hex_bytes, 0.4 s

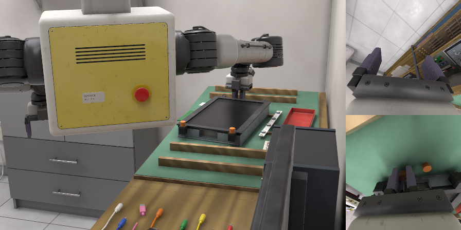R 253 544 1836, -1 100 0, 90 0 -43, 16. L -446 555 1538, 0 100 0, 98 0 21, 94. Base. Camera 586, -1 31 95, 100 2 0

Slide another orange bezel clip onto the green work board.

7FE7FD850800800800E9C800800800800800800000800800800
